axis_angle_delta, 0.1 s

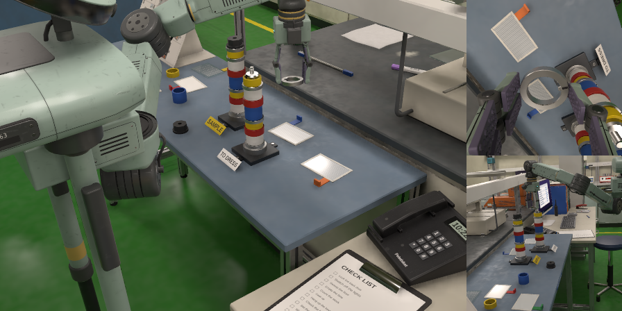R 718 100 266, 2 0 -100, -87 50 -1, 55. Base. Camera -77 -907 843, 44 72 -53, 84 -55 -6

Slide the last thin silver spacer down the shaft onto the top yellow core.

position: -2.6 4.6 2.5; rotation: -0.04 0.06 1.00 7.5; gripper: 5.3
base: 0.0 0.0 0.0
